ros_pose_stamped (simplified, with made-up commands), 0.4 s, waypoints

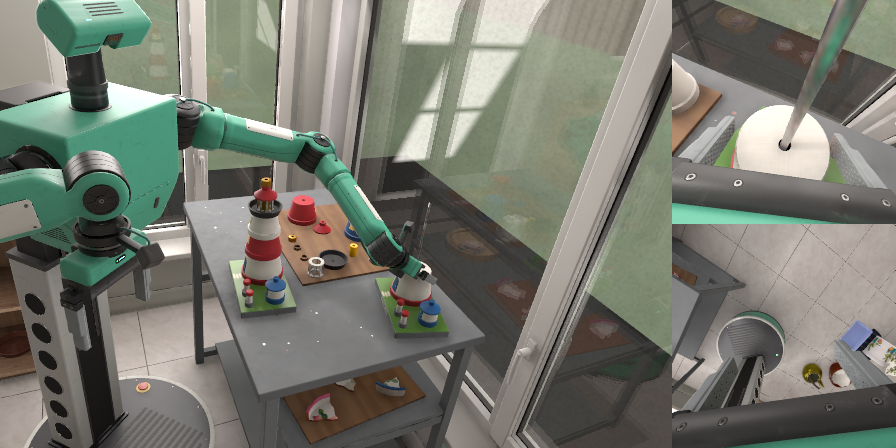R 413 -359 426, 0 0 -100, 0 -100 0, 110. L 726 477 103, 38 69 -61, 88 -47 0, 108. Base. Camera 874 -804 945, -27 83 -50, 93 36 11
right_pose: {position: {x: 0.4129, y: -0.3590, z: 0.4264}, orientation: {x: -1.000, y: 0.000, z: 0.001, w: 0.001}}
right_gripper: {position: 0.1100}
left_pose: {position: {x: 0.7263, y: 0.4773, z: 0.1032}, orientation: {x: -0.771, y: -0.461, z: -0.378, w: 0.225}}
left_gripper: {position: 0.1082}
base: {forward: 0.0000, left: 0.0000, turn_left: 0.000}

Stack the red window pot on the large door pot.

right_pose: {position: {x: 0.4128, y: -0.3589, z: 0.4266}, orientation: {x: -1.000, y: 0.000, z: 0.001, w: 0.000}}
left_pose: {position: {x: 0.7236, y: 0.4739, z: 0.1071}, orientation: {x: -0.771, y: -0.460, z: -0.378, w: 0.225}}
left_gripper: {position: 0.1089}
base: {forward: -0.0001, left: 0.0000, turn_left: 0.000}
